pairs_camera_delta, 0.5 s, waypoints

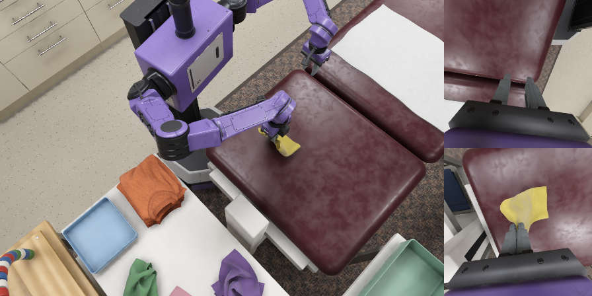R 182 -42 1179, 4 40 92, 73 -64 24, 5. L 347 -313 1302, 3 40 92, -68 -66 31, 32. Base. Camera 2024, -4 -40 -92

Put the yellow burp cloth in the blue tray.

R: position x=-49 y=-41 z=-111 rotation rx=-3.4 ry=+2.5 rz=-1.0 grip=-5 | L: position x=+0 y=+0 z=+0 | base forward=+0 left=+0 turn_left=+0.0
